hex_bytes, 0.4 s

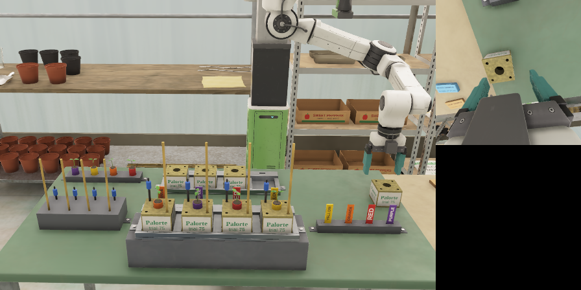R 523 622 1186, 0 100 0, -100 0 2, 90. Base. Camera 738, 0 41 91, 100 0 0

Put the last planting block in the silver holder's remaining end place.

82A6F19448008008000C4800800800
